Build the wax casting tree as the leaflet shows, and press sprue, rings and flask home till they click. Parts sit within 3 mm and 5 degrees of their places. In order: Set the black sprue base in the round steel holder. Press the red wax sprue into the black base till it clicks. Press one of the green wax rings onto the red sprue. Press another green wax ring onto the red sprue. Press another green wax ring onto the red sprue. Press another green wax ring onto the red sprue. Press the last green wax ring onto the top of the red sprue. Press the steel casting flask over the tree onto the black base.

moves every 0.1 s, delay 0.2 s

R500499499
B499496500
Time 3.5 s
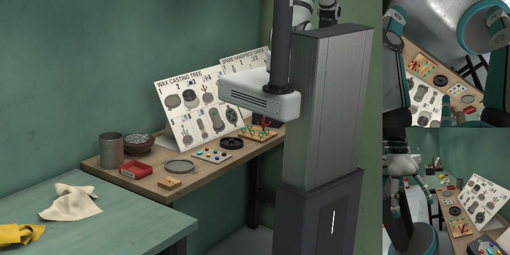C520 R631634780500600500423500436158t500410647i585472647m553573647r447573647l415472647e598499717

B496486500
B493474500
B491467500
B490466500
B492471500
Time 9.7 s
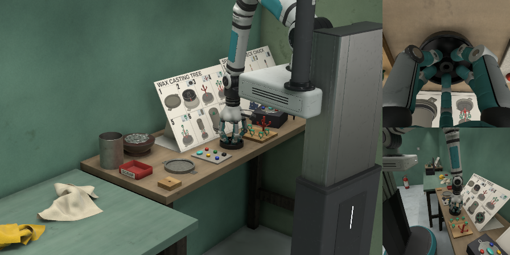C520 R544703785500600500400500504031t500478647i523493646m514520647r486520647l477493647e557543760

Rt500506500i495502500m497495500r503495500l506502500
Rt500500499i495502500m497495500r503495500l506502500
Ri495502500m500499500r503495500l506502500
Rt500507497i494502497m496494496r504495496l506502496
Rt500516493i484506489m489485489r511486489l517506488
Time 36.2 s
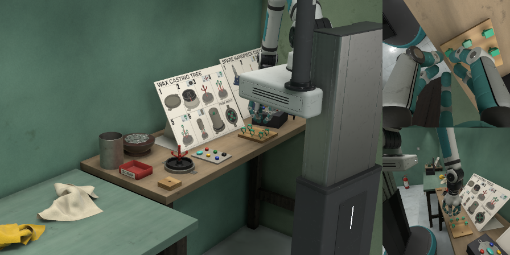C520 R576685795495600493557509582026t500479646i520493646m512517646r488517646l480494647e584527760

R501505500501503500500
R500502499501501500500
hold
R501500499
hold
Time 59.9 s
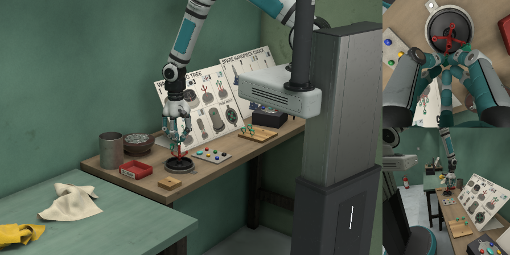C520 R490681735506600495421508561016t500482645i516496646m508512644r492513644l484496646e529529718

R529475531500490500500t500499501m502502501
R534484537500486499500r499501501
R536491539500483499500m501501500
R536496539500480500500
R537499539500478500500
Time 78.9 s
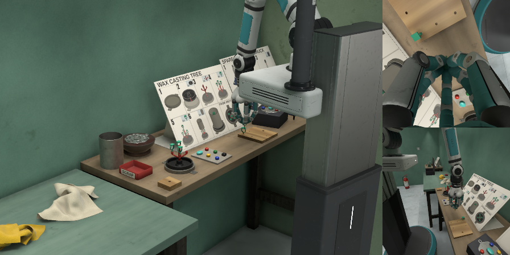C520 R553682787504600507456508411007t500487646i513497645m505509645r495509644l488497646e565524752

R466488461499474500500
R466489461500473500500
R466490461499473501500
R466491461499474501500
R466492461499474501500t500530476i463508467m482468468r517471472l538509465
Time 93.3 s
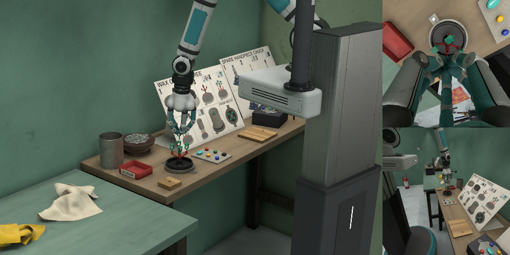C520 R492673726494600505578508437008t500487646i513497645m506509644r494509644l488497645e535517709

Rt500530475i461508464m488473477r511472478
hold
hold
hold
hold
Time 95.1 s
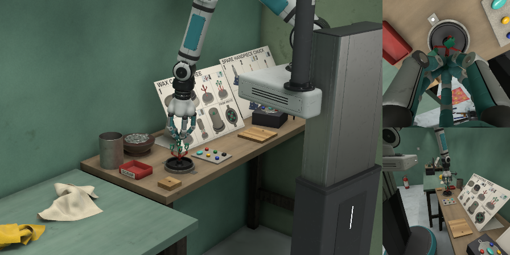C520 R492678727493600504578508438008t500487646i513496645m506509644r494509644l488496646e532521711

hold
R501499499
Rt500531474r507473481
hold
hold
R501502500
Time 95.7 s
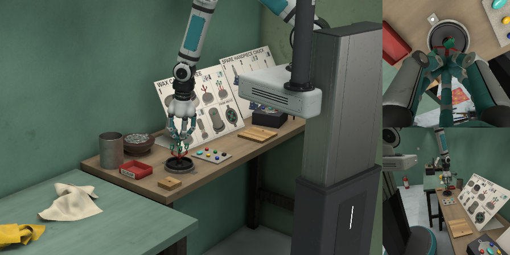C520 R492678727493600504578508438008t500487645i513496646m507509644r494509644l488496646e532521711

R501505500m492473480
R501505500
R502506500
R502509499i461507464m493473481r506473482
R502510499
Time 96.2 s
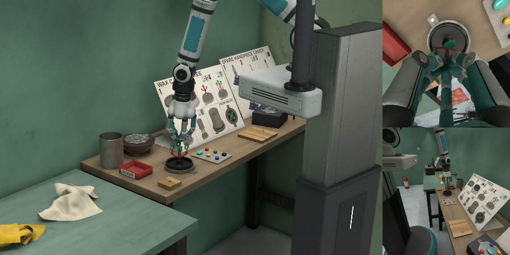C520 R492679727493600504578508438008t500487645i513496645m507509644r494509644l488496645e531522711

R502510499t500528479i463512466m480472469r521471468l536512466
hold
hold
R502505499
R502501499t500522485i470509477m485477479r515477479l529508477
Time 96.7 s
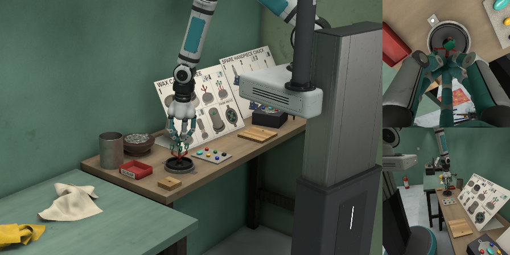C520 R491680727493600505578509438007t500487645i513497645m506509644r495510644l488497645e531523711

R502499500t500508496i489503494m494491494r506491494l511503494
R502498500t500499500i499500500m499500500r501500500l500499500
R502498499500500500500i500499500m500500499r500500499
Rt500500499i500500499m500500499r500500499l500500499
Rt500500499i500500499m500500499r500500499l500501499
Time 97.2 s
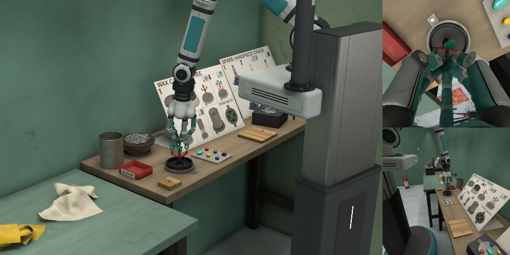C520 R492679727493600505578508438012t500485646i515496647m507511645r494511645l486496646e532522711

Rt500500499i500500499
hold
R501498500
R501492500l500500499
R501484500
R502475500i499501499
R501470500
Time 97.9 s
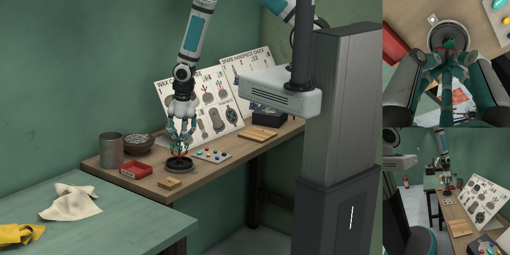C520 R492677727493600505578508438014t500484645i516496646m508512645r493512645l485497646e534520710

R502475500
R501484500t500501499l501500500
R501492500i499500499
hold
hold
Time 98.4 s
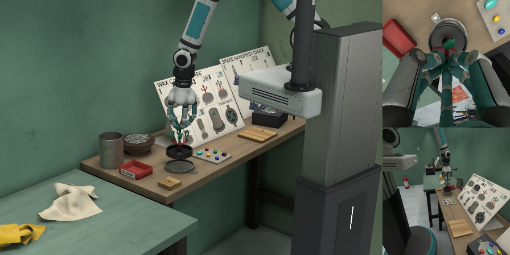C520 R492666727493600505578508438014t500484645i515496645m508512644r493512645l485496645e540513708

hold
Ri499500500
Rt500501500
R501501500
R501504500500501500500
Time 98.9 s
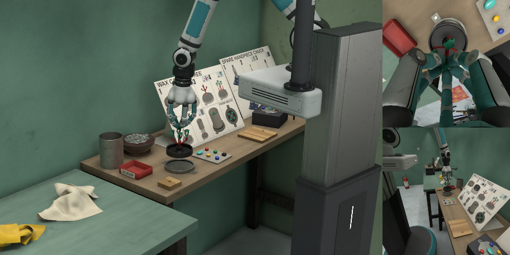C520 R492666727494600505578508438014t500484645i515496645m508512644r493512645l485496646e540512708

R501508500
R502512499500502500500l502500500
R502514499
R502515499500501500500
R502514500
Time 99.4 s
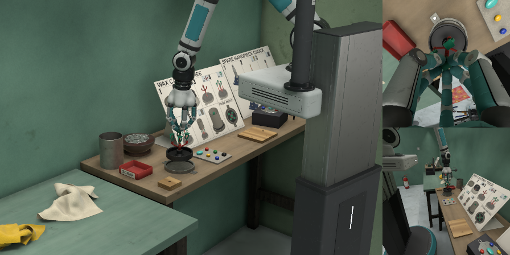C520 R492670726494600505577508436014t500484645i515496645m508512645r493512645l485496646e536516709

R502513500
R501510500i498500499l501500498
R501508500t500502499
R501504500
R502502500i498500500
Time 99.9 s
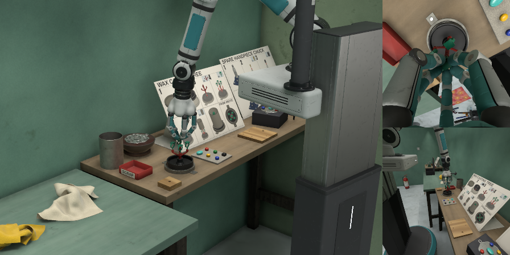C520 R492678726494600505577507436014t500484645i515496645m508512644r493512645l485496645e532521711

hold
Rt500502499
Rl502501500
R501500499
Rt500501499i499500499m500500499r500500499l501500500
Rt500496499i505498499m503504500r497504500l495498500
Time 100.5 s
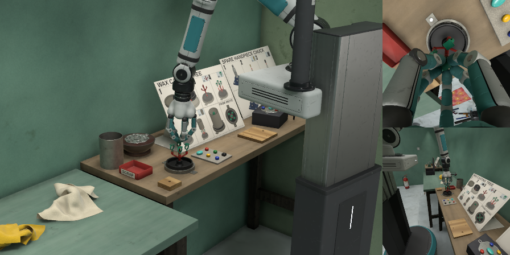C520 R492679726494600505576508436013t500484645i515496646m508512644r493512644l485497645e532522711

R502499500t500490500i510496500m506508502r492510501l489495501
Rt500489500i512495500m507508502r492509502l488495501
Rt500493502i507497501m505506502r494506502l492497501
Ri503499501l497499501
hold
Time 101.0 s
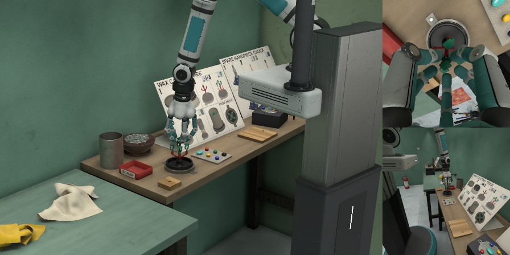C520 R492679726494600505577507436035t500474645i525492645m514520646r485521646l475492646e532522711

Rm501501500
hold
Rm501501500
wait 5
R501493500
R501485500
R502476500
R502470500
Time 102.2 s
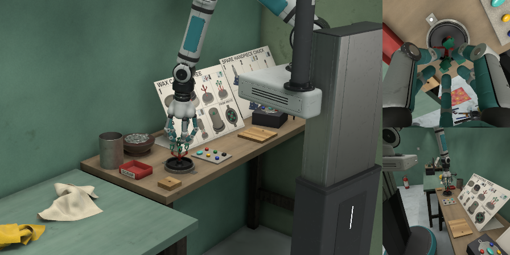C520 R492678726494600505577508436038t500473647i526492646m516522646r485521646l474492647e532521711

R502474500
R501483500
R500492500
hold
hold
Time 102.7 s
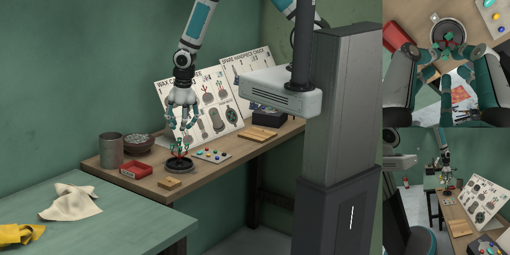C520 R492666726494600505576508436038t500473647i526492646m516522646r485521646l474492647e540512708

hold
R496498500t500497500i503499500m502503500r498503500l497499500
R488497501500501500500t500493500i506498500m504505500r495506500l493498500
R476497502t500490500i509497500m506508500r494508500l491497500
R465497503499501499500t500489500i511496500m507509500r493509500l489496500
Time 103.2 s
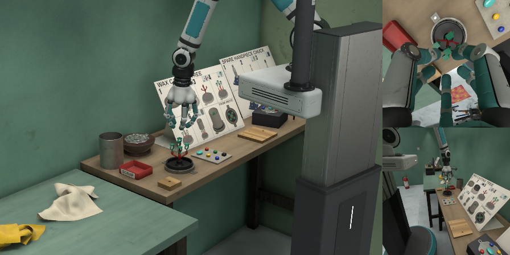C520 R490665726494600505576508436041t500471647i527491646m517523646r484523646l473492647e539513708

R455495504499501499500t500489500i511496500m507509500r493510500l489496500
R449495504499502499500t500489500i511496500m507509500r493510500l489496500
R447495504t500489500i511497500m507510500r493510500l489496500
R447495504499502500500t500489500i511497500m507510500r493509500l489496500
R447496504499502500500t500490500i511497500m507509500r493509500l489496500
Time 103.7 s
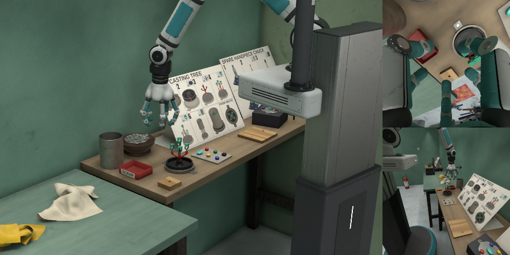C520 R470664728496600503575505434071t500456647i541486646m525535646r475535646l459487647e532520708

R448498504499501499500t500493500l492498500
R450503504499501499500
R454508504499502500500i502499500m501502500
R466513503
R478516502499501500500
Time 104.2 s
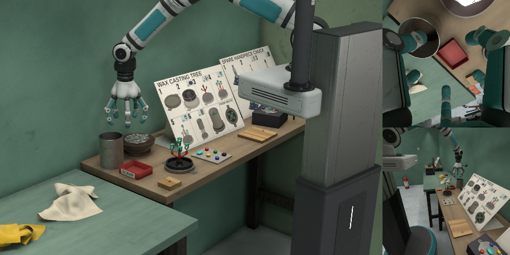C520 R440663730499600502573502432099t500443647i554483646m534546647r466546646l445482647e520539709

R489514501
R496510500
hold
hold
hold
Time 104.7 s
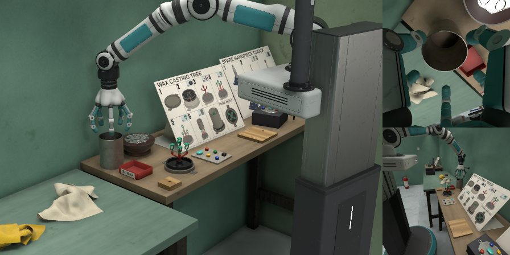C520 R428671731500600500572500430100t500442647i555482646m534547647r466547646l445482647e513555709

R501503501
R500508502
R500516502
R500520502
R501521501
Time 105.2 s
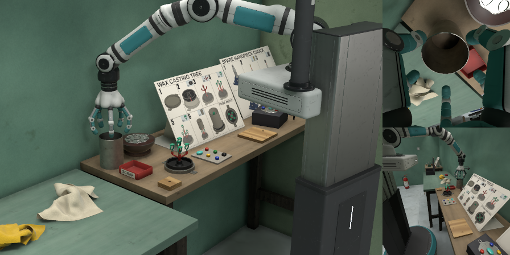C520 R428674732500600500572500430100t500442647i555482646m534547647r466547646l445482647e513559710

R501518500
R501512500
R502507499t500502500i498501500m499499500r501499500l502500500
R502503500t500505500i495502500m497496500r503496500l505501500
R502501500t500505500
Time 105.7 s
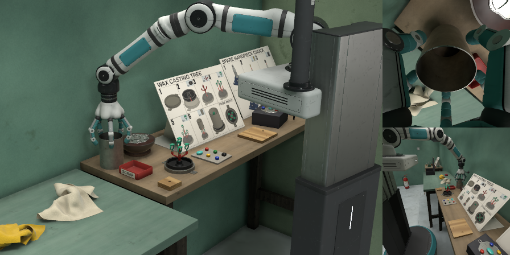C520 R427684732500600500572500430100t500442647i555482646m534547647r466547646l445482647e511566710

Rt500505500i495501500m497496500r503496500l505502500
R501499499t500505500i495501500m497496500r503496500l505502500
Rt500505500i495501500m497496500r503496500l505502500
Rt500501500i500500501m497496500r503496500l505502500
Rt500506499i492503499m495493499r505494499l508503499
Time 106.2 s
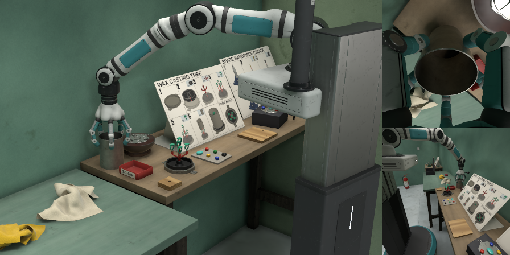C520 R427685732500600500572500430088t500449647i549484646m531542647r469542646l451484647e511567710

R502499500t500520495i473509492m484478493r516479493l526508492
Rt500532489i458514482m474465483r525466483l541513482
Rt500535486i454515478m472462478r527462479l545514477
Ri455514478
hold
R502497499
R502493499
R502486500
R505475500
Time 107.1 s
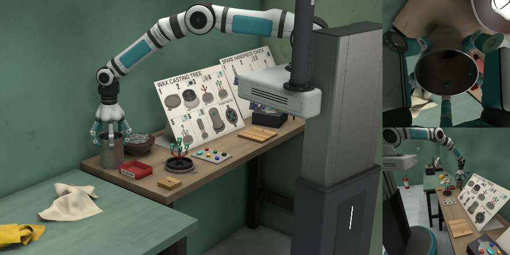C520 R428685732500600500572500430082t500452646i547486646m529540646r471539646l454485646e511567710

R511465499500501501500
R521461498
R531462498500501500500
R537467498500502499500
R541471497500502499500
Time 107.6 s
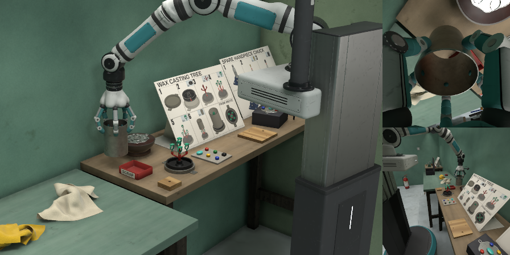C520 R436669731499600500571501429082t500452646i547486646m529540646r471539646l454485646e517545710

R543475497500502499500
R545476497500502500500
R546479496499502500500
R546481496499502499500
R546482496500502499500t500533487i455512478m473462478l544514478
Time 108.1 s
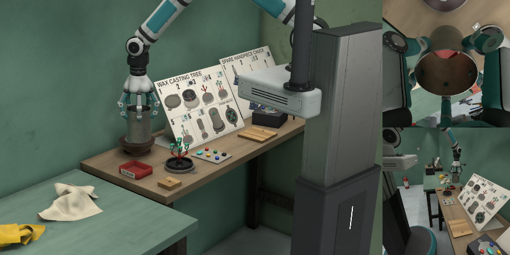C520 R459656730498600500568501427082t500452646i547486646m529540646r471539646l454485646e531522708

R546483497500502499500
R546486496500502499500
R543490496500502499500
R536496497500502500500
R528502498
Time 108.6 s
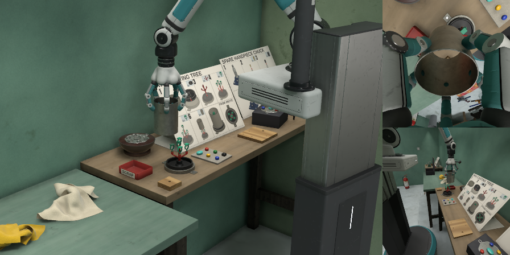C520 R484649728499600500565501424082t500452646i547485646m529540646r471539646l454485646e546507706

R517505499500501499500
R507505500
R502503500
hold
hold
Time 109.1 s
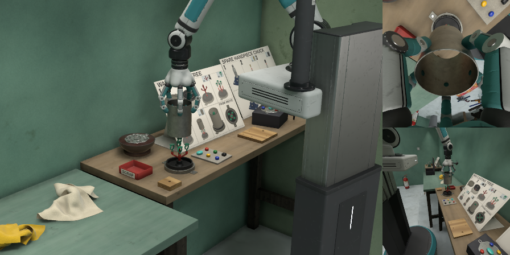C520 R491651727499600500564501423082t500452646i547485646m529540646r471540646l454485646e548506706

hold
R502504500
R502511499
R502520499
R501527499500500500500
R501531500
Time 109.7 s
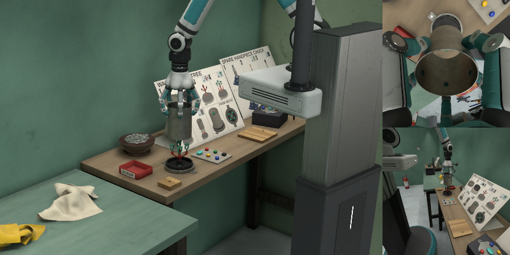C520 R491654727500600500564501423082t500452646i547485646m529540646r471540646l454485646e546507707

R502532500
R502530499
R502527499
R502522500
R502517500
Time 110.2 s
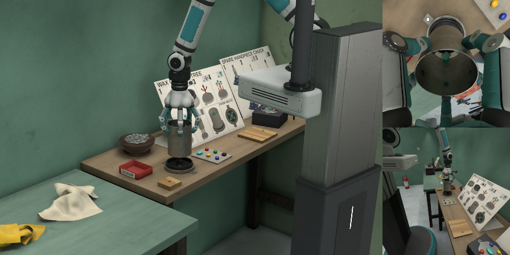C520 R491672727500600500564500423082t500452646i547485646m529540646r471540646l454485646e535518711

R501510500
R501505500
R502501500
R502499500
hold
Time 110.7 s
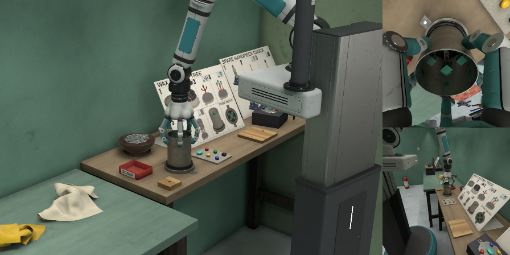C520 R491681727500600500564500423082t500452646i547485646m529540646r471540646l454485646e530525713

hold
R501501500
R501504500
R501505500
R502507499
R502509499
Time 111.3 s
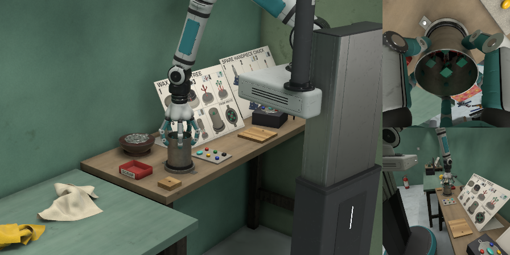C520 R491682727500600500564500423082t500452646i547485646m529540646r471540646l454485646e529526713

R502512500i456514479
R502514500
R502516499
R502517499
hold
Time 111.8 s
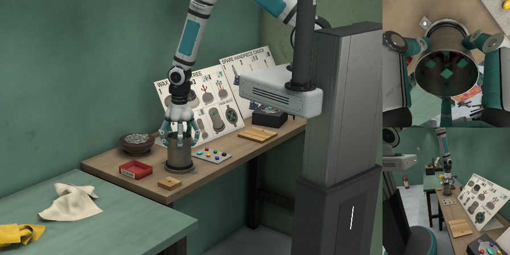C520 R491683727499600501564501423082t500452646i547486646m529540646r471540646l454486646e528527713

hold
R503509499
R503504499t500526492i465511487m478470487r521470487l535511487
R502501500t500509499i487504498m492489498r508489498l513504498
R502498500t500500499i500501500m500500501r500500501l501500500
Rt500499500i500501500m501500500l500500499
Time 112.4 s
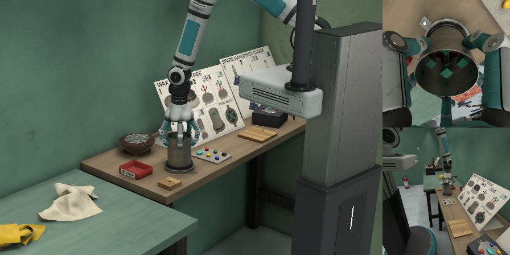C520 R491683727500600500564500423082t500452646i547485646m530540646r472540646l454486646e529526713

R502499499i500500499r500500499l500500499
Rm500500499r500500499
Rt500498500i501500500m501501500r499502500l498500500
Rt500494500i505498500m503505500r496505500l493498500
R502498500t500491500i508497500m504507500r495506500l490497500
R502492500t500494500i506498500m503505500l494497500
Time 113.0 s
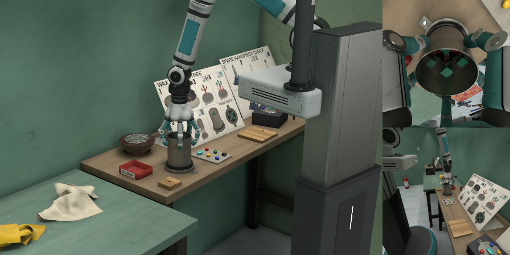C520 R491682727500600500564500423089t500448646i550484646m532542646r470542646l451485646e529526713

R501485500
R501472500i500500501l500500501
R502459499r500500501
R506451496
R511451493
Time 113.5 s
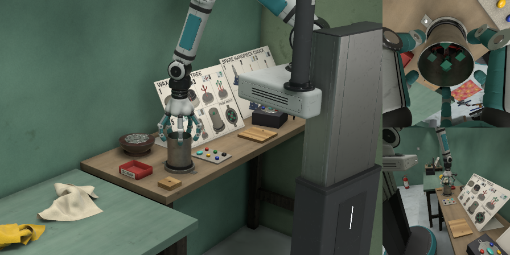C520 R491673727499600500564501423102t500441646i556482646m535548646r465548646l444482646e536517710

R515460489
R516472487
R513484490
R510492494
R506497497
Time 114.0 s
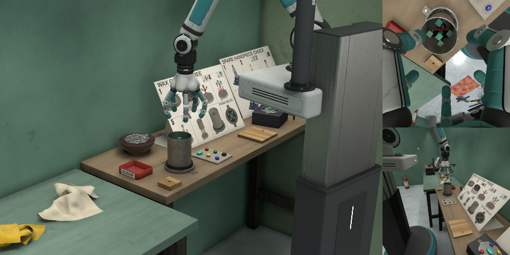C520 R498652722499600501564501423102t500441646i556482647m535548646r466547647l444482647e551503704

hold
hold
R501499500
hold
hold
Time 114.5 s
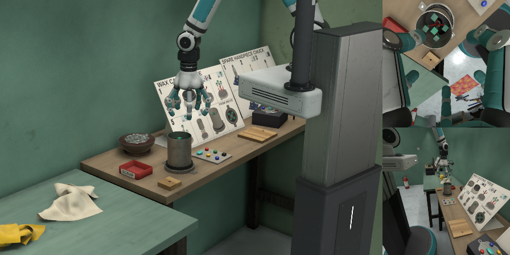C520 R499651721500600500564501423102t500441646i556482647m535548646r466547647l444482647e552503703

hold
hold
hold
hold
hold
